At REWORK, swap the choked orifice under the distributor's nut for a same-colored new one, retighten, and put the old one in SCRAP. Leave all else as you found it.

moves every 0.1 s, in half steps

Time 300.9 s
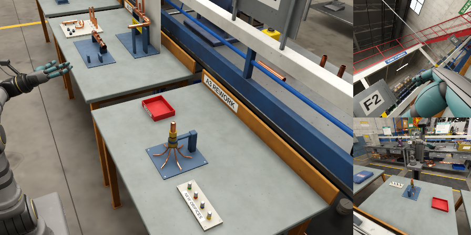C539 R408623480562486577572473436081t513490603i518589604m503590605e388624389

R504498498
B502503500
B508511501
B516522501
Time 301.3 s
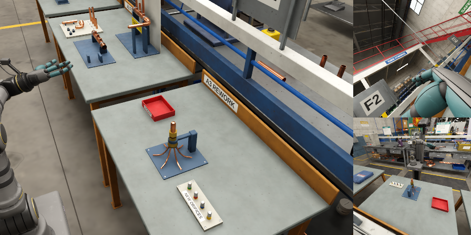C539 R408623482562486577572473436081t513490603i518589604m503590605e388624391

B523533502
B529542502
B534549503
B538553503
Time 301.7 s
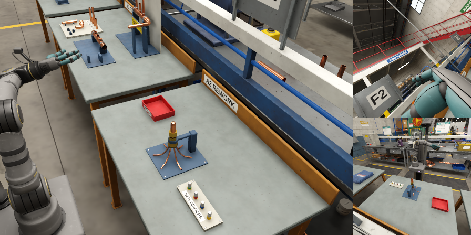C539 R411623504562486577573473437081t513490603i518589604m503590605e391624410

R502500502 B539555504
R502500500 B538554504
B535550503
B531544502
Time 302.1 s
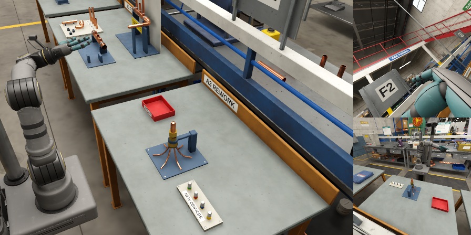C539 R413623528561486578573473438081t513490603i518589604m503590605e394624436

B525536502
B518526502
B510514501
hold
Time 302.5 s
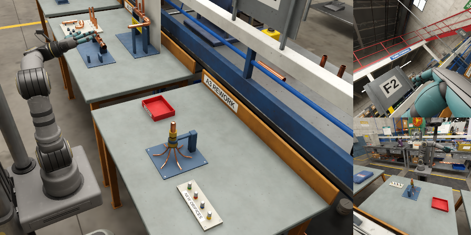C539 R414623542561486578574473438081t513490603i518589604m503590605e396624450

hold
hold
hold
hold
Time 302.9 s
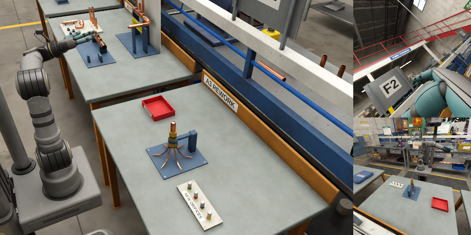C539 R414623542561486578574473438081t513490603i518589604m503590605e396624450

hold
hold
hold
Ri501500500
Rm501500500
Ri502500500m502500500
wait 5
R504498500
R506496506502496500500
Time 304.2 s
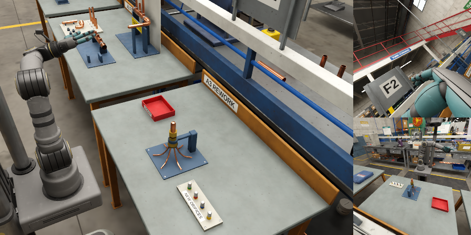C539 R414623542561486578574473438081t513490603i520589604m505590605e396624450

R512492520502492498500
R521484536504484496500
R529478549506476494500
R537472563506468492500
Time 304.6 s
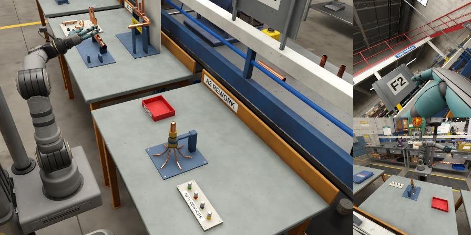C539 R417620549552482583579473445081t513490603i520589604m505590605e397624451

R542468573504462490500
R548466583500458488500
R552470587496452486500
R556478587488450486500
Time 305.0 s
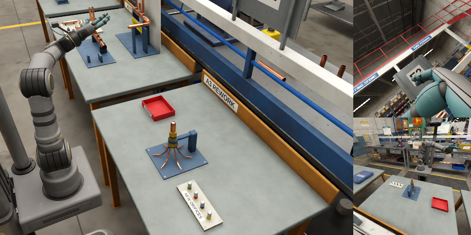C539 R424615564528479594588467466081t513490603i520589604m505590605e398624452

R562490581480448486500
R567506571470450489500
R577528558458454493500
R589550540448460497500
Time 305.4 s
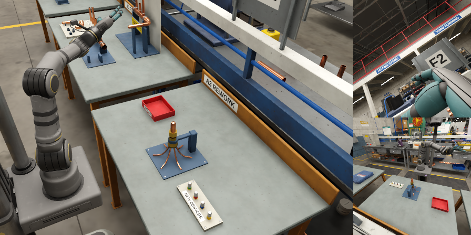C539 R434617576499497600591458500081t513490603i520589604m505590605e401625453

R602572518438468501500
R616590492430478507500
R627606461424488514500
R639614429424500522500
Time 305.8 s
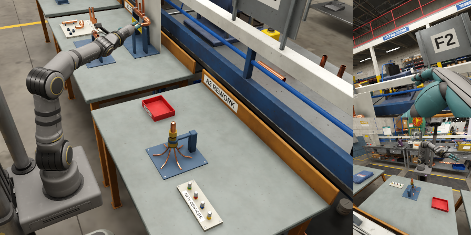C539 R453634575486537592591468527081t513490603i520589604m505590605e405625453

R650616399427514532500
R659612371435528543500e526502497
R661604349443542553500
R653592333455554559500
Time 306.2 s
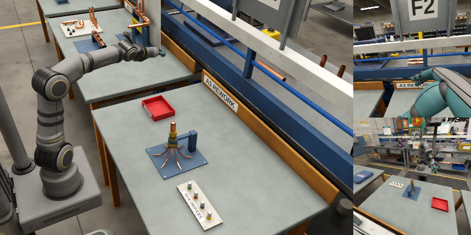C539 R480654552486565575599502516081t513490603i520589604m505590605e409625452

R631578333467558557500
R603562348475556553500
R575546370483548542500
R550532403489536532500
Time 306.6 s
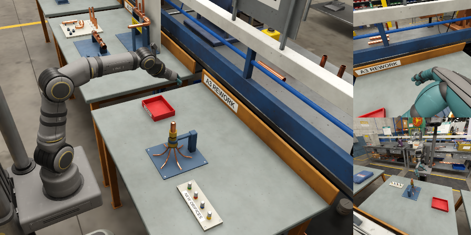C539 R498665526489571570593532483081t513490603i520589604m505590605e413625452

R531520437492524520500
R513510470
hold
R502500498
hold
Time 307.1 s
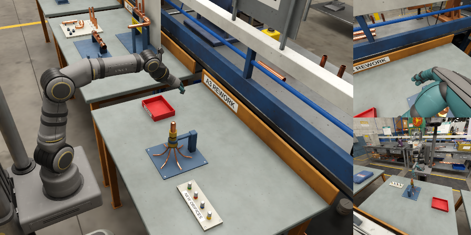C539 R500667520489572569589537475081t513490603i520589604m505590605e414626452

hold
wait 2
R500506490492508502500
R502516478482516504500
R501526464468526507500
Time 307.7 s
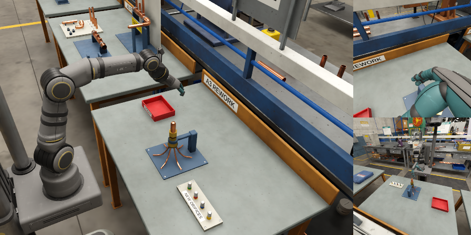C539 R500669518492576565587537468081t513490603i520589604m505590605e414626452

R503536454458534507500
R505544442448542509500
R505550434442548509500
R507552432440550511500
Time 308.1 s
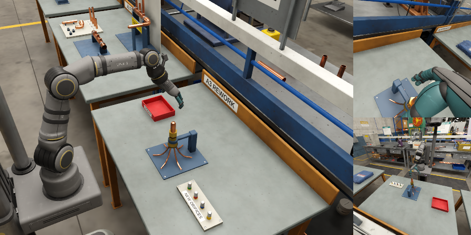C539 R501677507500592540573527438081t513490603i520589604m505590605e415627458

R507552434440550511500
R507548440446544511500
R505542448454538509500
R503532460464530507500
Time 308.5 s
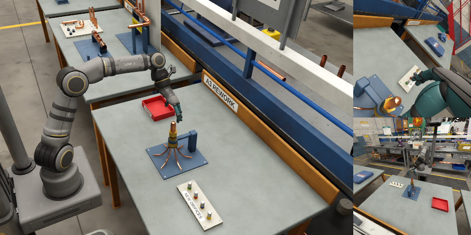C539 R502685496501600510553508415081t513490603i520589604m505590605e419633469

R503524470474522505500
R504514482484512502500
hold
hold
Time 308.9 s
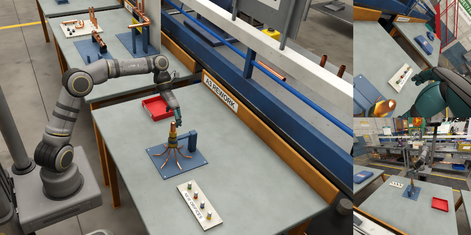C539 R502687493500600500546500411081t513490603i520589604m505590605e422637473

hold
R502516504t500502501i500495501m500497500
R504534510500498500500t500508501i500489501m500492500
R504558516500496500500t500512501i500486501m500488500
R504570516500496500500t500512501i500488500m500488500
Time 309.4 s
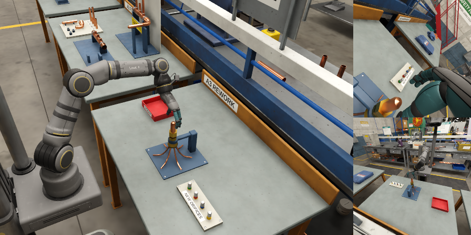C539 R503692495500600500547500412072t513495604i520578606m505582605e422638475

R504576512i500489500m500488500
R502574506t500505499i500491500m500488500
R502562500t500503498i500496500m500495500
R500548498t500507499i500497500m500495500
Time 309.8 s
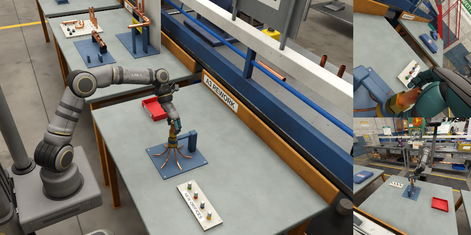C539 R503705496500600500548500412050t513505605i520567606m505569605e423641478

R500528498t500499500m500499500
Rt500503500i500495499m500495499
Ri500499500m500498500
Rt500504500i500497500m500496500
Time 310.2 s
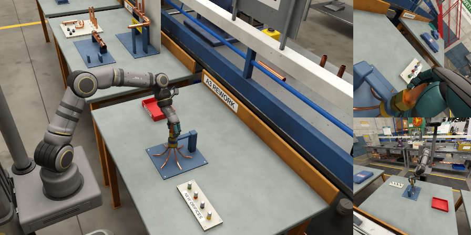C539 R503709496500600500548500412043t513508605i520564605m505565605e423641479

R502498498t500505500i500496500m500496500
Rt500505500i500495500m500495500
Rt500505500i500495500m500495500
Rt500505500i500501500m500495500
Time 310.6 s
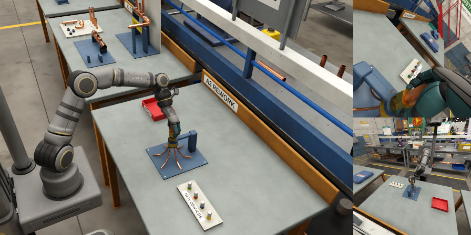C539 R503709496500600500548500412034t513514605i520561606m505561605e423641479

Rt500505500i500501500m500501500
Rt500505500m500501500
Rt500505500
Rt500505500
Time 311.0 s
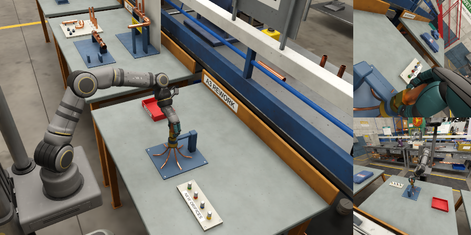C539 R503709496500600500548500412030t513519605i520562606m505562606e423641479

Rt500504499i500497499m500497499
Rt500510497i499493498m500494498
Rt501515495i499491498m500491497
Rt501516496
Ri499492499
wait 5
R502498498
hold
hold
R502498498500480500500
R502498498500458500500
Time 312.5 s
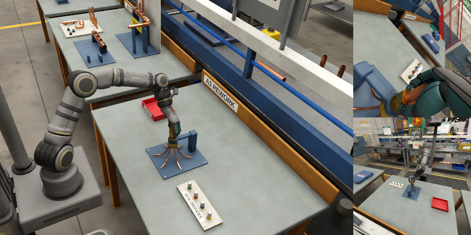C539 R503709496500600500553500415027t513520604i519560605m505559605e423641478

R500498498500438500500
R502498498500426500500
R500498498500414500500
R500498496500402500500t496515495
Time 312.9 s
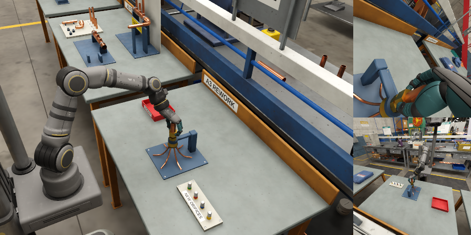C539 R503709496500600500585500447024t519521604i519558605m505559605e418634471

R500500496500388502500
R500500496500380502500t491514496i500495499
R500500496500386500500t488514496
R500500496502398500500
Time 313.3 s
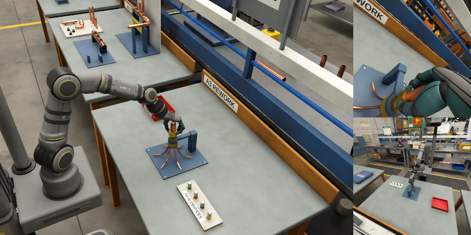C539 R503709497500600500599501511024t517522604i520557605m505560605e417628457

R502500494502410500500
R504500492500414500500
R506500492500416500500
R506498492500418500500
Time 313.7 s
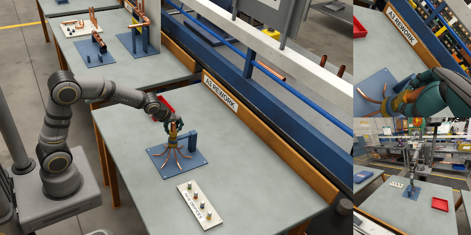C539 R502709497500600499581501559024t515522604i520557605m505560605e420627449

R508500494502406502500
R508498494502390502500
R510498496504376500500t494514496i500497499m500491498
R510498496504370500500
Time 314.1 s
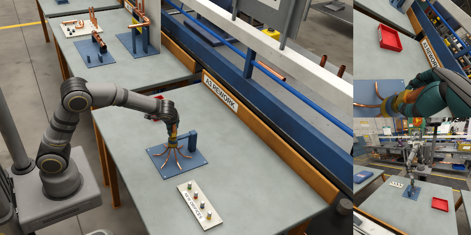C539 R502709496500600499528501596025t514521604i521557605m506560605e430630445

R510498498504368500500
R510498500502368502500
R508500500502368502500
R508500502502368502500
